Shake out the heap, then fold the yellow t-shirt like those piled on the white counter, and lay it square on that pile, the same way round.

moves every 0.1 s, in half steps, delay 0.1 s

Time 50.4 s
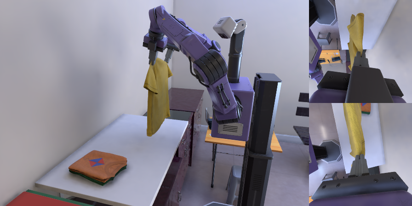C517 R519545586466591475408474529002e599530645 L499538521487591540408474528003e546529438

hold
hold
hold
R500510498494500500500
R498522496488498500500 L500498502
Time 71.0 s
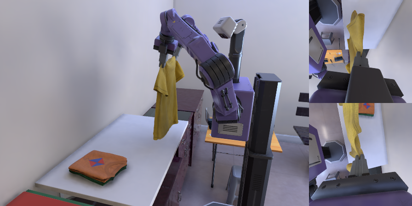C517 R529540578467591474408474529002e596532646 L511540521488591540408474530003e550531433

R504502498500488506500 L508500496504510504500
R508504498498476510500 L512502492508520508500e485532475
R512506498497466516500 L518504489512530510500e473550467
R516508497495464516500 L520506489512534510500e467558467
R524512495496470514500 L526510487512528508500e475556467
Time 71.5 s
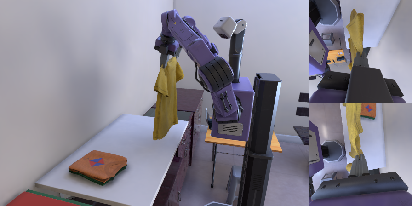C517 R530541578465589470407469518002e598536650 L513541520489588545413469538003e547537429

R534516493496478510500 L535514485510522506500e487550468
R546520490496484510500 L547520484508516506500e495550464
R557524486496486508500 L557526482508514504500e497554464
R561530482496486508500 L561530480508514504500
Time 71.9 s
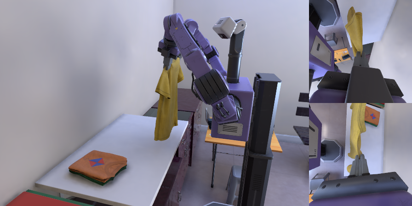C517 R536544577464585463407463507002e601540654 L518543518491585551419463547003e546545424

R561534482496486506500 L559534480508514502500
R553538484496486506500 L549538482508514502500
R542540488496486506500 L540540487506514502500
R528544493 L528546491504510502500
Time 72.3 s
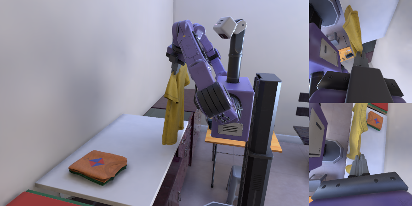C517 R545549574463583458408460501002e606546658 L527549515493583556424460551003e547554418

R516550497 L516548495
R508552500 L508552496
R502554502500500500500 L500554498
R492550504502506498500 L490550502498494498500
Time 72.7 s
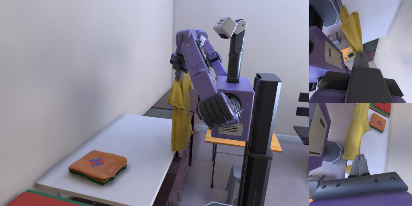C517 R548557573464582456409458498002e608550661 L530556514494582557426458553003e548560415

R478544509504510494500 L476544505494490498500
R455540514504514492500 L454538512490484496500
R435536520506516490500 L435536520490484496500
R421536525506518490500 L421536525490482496500
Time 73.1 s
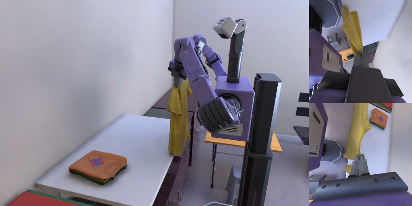C517 R544564575464584459408461502002e606551661 L526564515493584554423461550003e547560416

R417536527506518490500 L417536525490482496500
R421538525504518492500 L421538523490482496500
R427540521504518492500 L427538521492482496500
R431540522504518494500 L431542522492482498500
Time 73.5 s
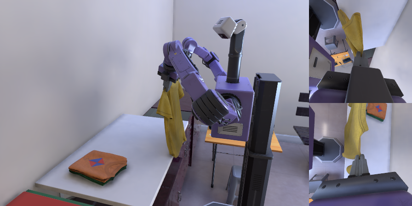C517 R531570579465587465406466510002e600549659 L513570519491587548417467544003e543555420

R433542520504518494500 L433544522494482498500
R433544520504516494500 L433546520494482498500
R433548520502516492500 L433548520494484496500
R433550522502516494500 L431548520494484496500e467488531
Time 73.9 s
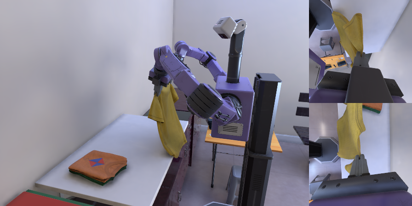C517 R520577582466589471406470518002e594548657 L502577522488589544412470538003e539552424

R431552522502516494500 L431550522492484496500e463490535
R429554523504514496500 L429554521494486498500e463492535
R427558523506510496500 L427558521494490500500e463494537
R427562523506508496500 L425564523494492502500e463496539
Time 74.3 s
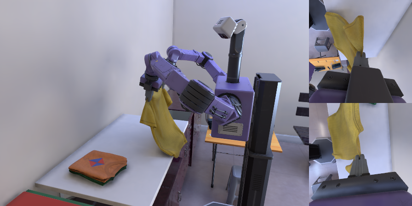C517 R509585585467591475407473525002e587549655 L492585526487591539409474532003e533550430

R425568523506506496500 L423568523494494504500e460500543
R423570523506506498500 L423570523494494504500e458502545
R423570523506504498500 L423570523494496504500e458504547
R425568523508504498500 L425568521494494502500e458506549
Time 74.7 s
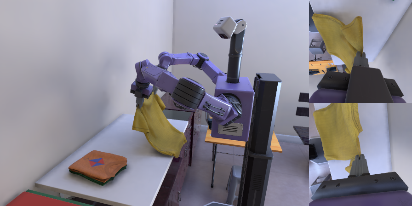C517 R497596589468592479407474527002e580551652 L479596529485592536408474529003e526550437

R429564521506504498500 L427564521494496502500e460508551
R431560522506504498500 L429558521494496502500e460512551
R433554522504504500500 L431554522
R433552522504502500500 L433550522496498502500
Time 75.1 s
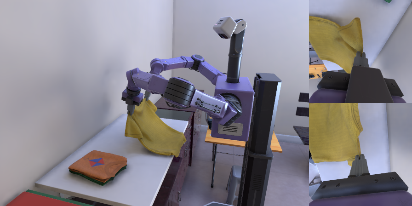C517 R486606593469594483407475528002e572554648 L468606533484593532408475528003e520552445

R435550520504502500500 L435550520
R435546518 L437546520498498502500
R439544518504502500500 L437546518498498502500
R441542520504502500500 L439542518496498504500
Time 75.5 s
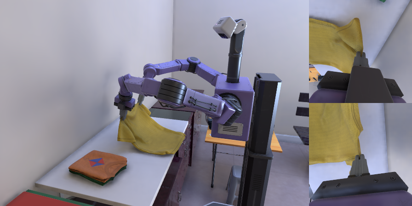C517 R475614596469594485408474528002e565558644 L457614536483594530408475528003e515554453

R441540518 L441540518e472526549
R441538518504502500500 L441538518e474530547
R447536516 L445534516498498502500e476530545
R462524513 L462524511
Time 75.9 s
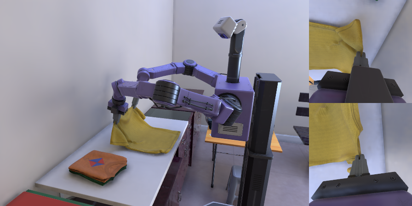C517 R466621599470594487408474529002e558562639 L448620539482594528408474528003e511558461

L480512505
hold
hold
hold
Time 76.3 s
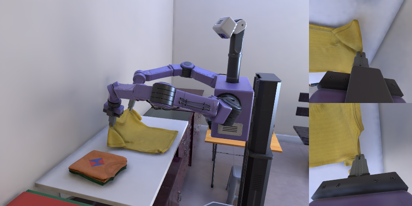C517 R462623600469594488408474529002e557563637 L444623540481594528408474528003e510560463

R500500500
hold
L500500500
hold
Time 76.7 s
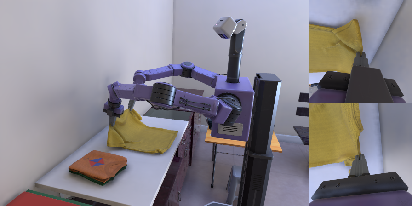C517 R462623600469594488408474529002e557563637 L444623540481594528408474528003e510560463

hold
hold
hold
R490512504502500500500 L490512502498500500500
R480524505 L480524505498500502500
